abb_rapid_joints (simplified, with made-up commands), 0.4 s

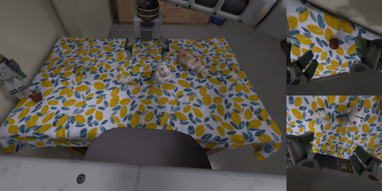R joints 98 22 -84 97 -82 98 -104, 507 18 249, 0 0 -100, 0 -100 0, 112. L joints -11 67 22 105 -110 104 -44, 441 577 101, 0 0 -100, 77 64 0, 112. Torso joints 250. Camera 97 7 576, 57 3 -82, 6 -100 0
T_ROB_R: MoveAbsJ [97.9,22.1,-84.4,96.9,-81.7,97.5,-104.3], v10, fine, tool0;
T_ROB_R: g_MoveTo 111.9;
T_ROB_L: MoveAbsJ [-11.5,67.4,21.7,105.1,-109.6,103.6,-44.4], v10, fine, tool0;
T_ROB_L: g_MoveTo 112.0;
Set_torso [250.3];

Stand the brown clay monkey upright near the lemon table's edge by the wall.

T_ROB_R: MoveAbsJ [98.0,22.1,-84.4,96.8,-81.7,97.6,-104.3], v10, fine, tool0;
T_ROB_L: MoveAbsJ [-16.8,68.1,19.9,104.3,-110.0,95.9,-43.8], v150, fine, tool0;
T_ROB_L: g_MoveTo 69.8;
Set_torso [249.3];
